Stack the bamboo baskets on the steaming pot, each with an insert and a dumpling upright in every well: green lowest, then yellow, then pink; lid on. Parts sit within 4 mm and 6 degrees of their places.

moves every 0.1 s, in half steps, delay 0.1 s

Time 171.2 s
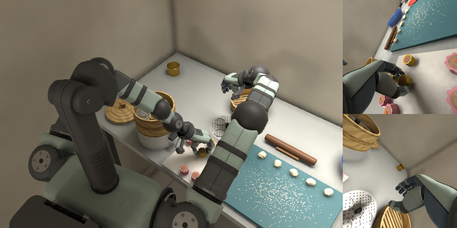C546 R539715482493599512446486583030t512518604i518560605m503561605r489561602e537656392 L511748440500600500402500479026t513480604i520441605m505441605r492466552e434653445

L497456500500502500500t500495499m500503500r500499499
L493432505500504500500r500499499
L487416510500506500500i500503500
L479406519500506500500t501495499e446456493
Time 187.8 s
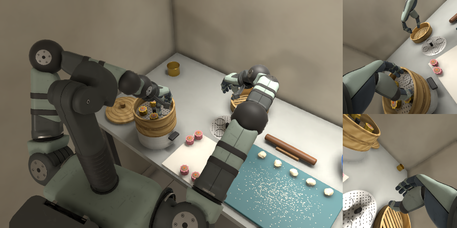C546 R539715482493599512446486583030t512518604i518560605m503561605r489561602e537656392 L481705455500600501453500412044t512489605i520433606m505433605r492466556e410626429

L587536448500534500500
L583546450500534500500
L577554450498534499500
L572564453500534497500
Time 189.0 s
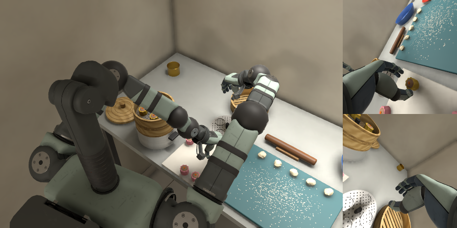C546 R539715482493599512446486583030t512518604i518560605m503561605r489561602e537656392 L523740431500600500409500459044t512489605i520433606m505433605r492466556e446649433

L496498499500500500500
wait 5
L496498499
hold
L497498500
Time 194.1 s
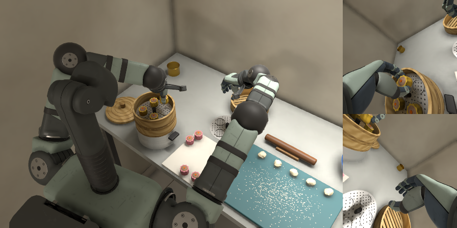C546 R539715482493599512446486583030t512518604i518560605m503561605r489561602e537656392 L478706471500600500503500400023t513480604i520445605m505444604r491464549e422630430

Lt500494499m500501500
hold
hold
L498500496
hold
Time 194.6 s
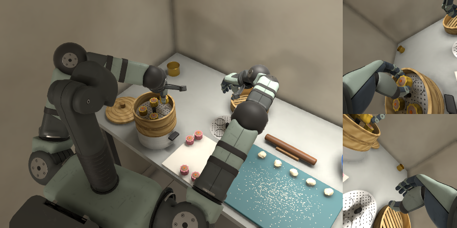C546 R539715482493599512446486583030t512518604i518560605m503561605r489561602e537656392 L478707471500600500503500400023t512480604i520445605m505444605r491464549e422630430

hold
L498498499
L498502499
L500518497
L500534494
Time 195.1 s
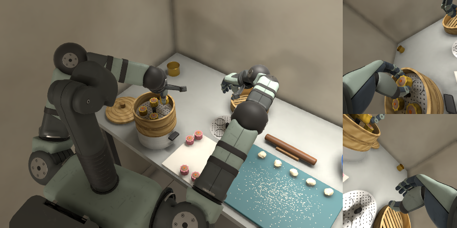C546 R539715482493599512446486583030t512518604i518560605m503561605r489561602e537656392 L479707471500600500503500400023t512480604i520445605m505444605r491464549e423630430

L500542497
L498542499
L497536497
L497526497
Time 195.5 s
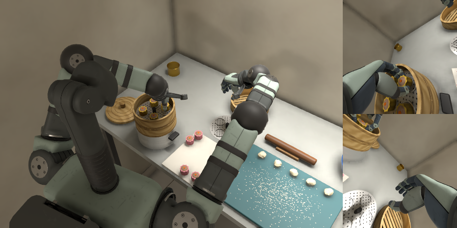C546 R539715483493599512446486583030t512518604i518560605m503561605r489561602e537656392 L479716471500600500503500400023t512480604i520445605m505444605r491464549e425633433

L498514499
hold
hold
hold
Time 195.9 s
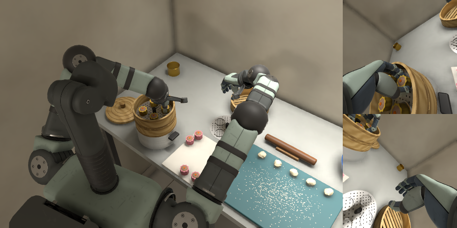C546 R539715482493599512446486583030t512518604i518560605m503561605r489561602e537656392 L479719471500600500503500400023t512480604i520445605m505444605r491464549e426634434

hold
R520514496506508502500t500497500i500503500m500503500r500503500 L497500497t500497500i500502500
R544532495512518505500t500496500i500504500m500504500r500504500 L497498497t501500500i500499500m500500501
R563544494518524507500i500504500 Lt500501500m500499500
R572548493520528507500 Li500499500
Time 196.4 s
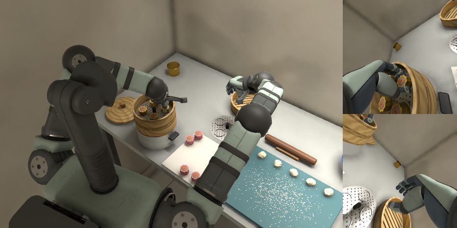C546 R545720482491598518454480587035t512515604i518563606m503564605r489564602e540657391 L479719471500600500503500400024t512480605i520444605m505443605r491464549e426634434

R574552490522530508500 Lt500501500i500499500m500499500
R572552490520528507500 L498498499t500501500i500499500m500498500
R559548493518524507500 Lt500505500i500495500m500495500
R541538495515520505500 L498496499t500508500i500490500m500491500r500501503
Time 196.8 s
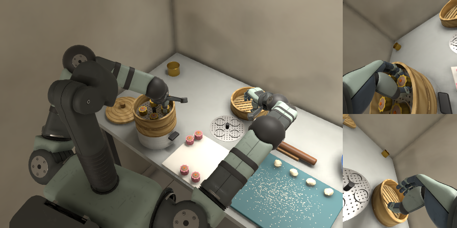C546 R561731482491593534474464590038t512514604i518565606m503565605r489565602e548664387 L479719471500600500503500400028t512482605i520442605m505442605r491464549e426634434

R518522497 L498476499m500492500r500501504
L496456499t501504500r501501505e487488494
R496496499500500500500 L492448506500502500500r501501504
L487448518501504498500m500499500
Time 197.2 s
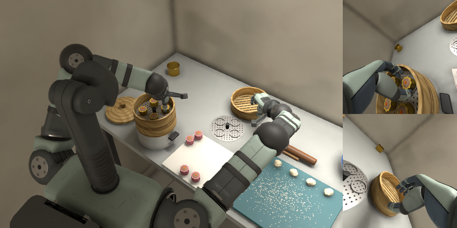C546 R566735481492592539481460590038t512514604i518565606m503565605r489565602e551669386 L479713471500600500503500400043t512489605i520433605m505433605r492466553e425633433

L479446543503508500500
L468442568506512500500
L461442582506514500500
L458440585506516500500
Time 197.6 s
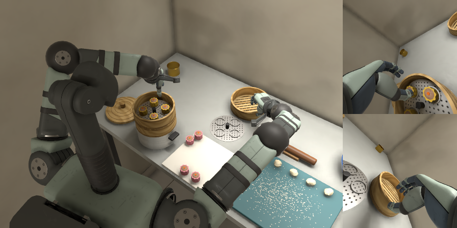C546 R566735481492592539481460590038t512514604i518565606m503565605r489565602e551669386 L474701482501600503496503400044t513489605i520433605m505433605r492466555e417629432

L458442585507516498500
L461442585507514498500
L461444585507514498500
L460444587507516498500
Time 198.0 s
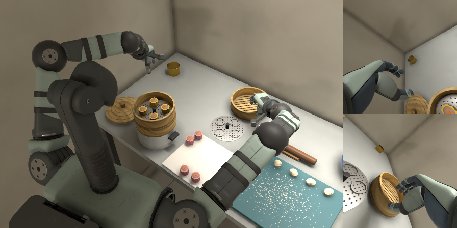C546 R565735482492592539481460590038t512514604i518565606m503565605r489565602e551669386 L466688501502600507485507401044t513489605i520433605m505432605r492466555e407629434

L459446588506516500500
L461450585506514500500
L469462570506512500500
L475476550506510500500
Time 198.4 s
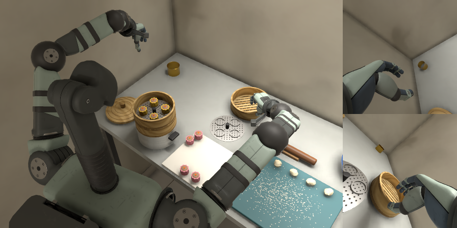C546 R565735482492592539481460590038t512514604i518565605m503565605r489565602e551669386 L457677520504599511474511404044t513489605i520433605m505432605r492466555e405632437

L486488525
L495496506
hold
hold
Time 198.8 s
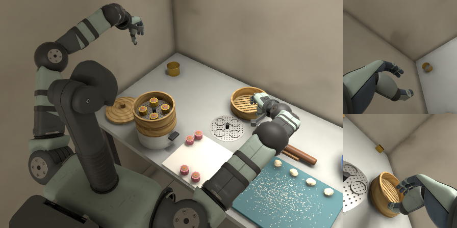C546 R565735482492592539481460590038t512514604i518565606m503565605r489565602e551669386 L455675526504599513471513405044t513489605i520433605m505432605r492466555e405634439

hold
hold
R497514500t500504500i500496500m500497500r500496500
R497530503t500506500i500495500m500495500r500495500
R499542502i500494500m500495500r500495500
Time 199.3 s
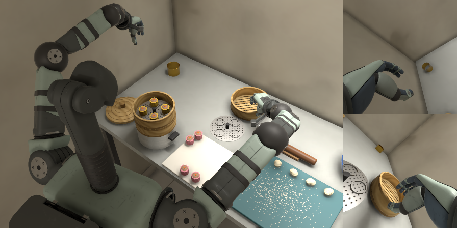C546 R565736482492592539481460590037t512515604i518564606m503564605r489564602e551670386 L455675526504599513471513405044t513489605i520433605m505432605r492466555e405634439

R498546499t500505500i500494500m500495500r500495500
R500540497t500504500i500494500m500495500r500495500
R500532497t500504500i500494500m500495500r500495500
R497518497t500504500i500494500m500495500r500495500
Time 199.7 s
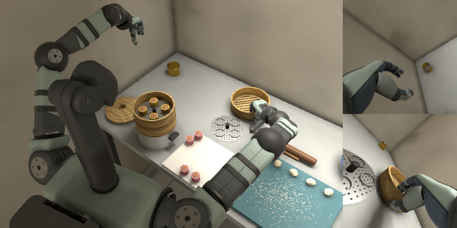C546 R566746482492592539481460590023t512521604i518556606m503558605r489557602e551678388 L455675526504599513471513405044t513489605i520433605m505432605r492466555e405634439

Rt500504500i500494500m500495500r500495500
Rt500504500i500494500m500495500r500495500 L497498497
Rt500504500i500494500m500495500r500495500
Rt500505500i500494500m500495500r500495500
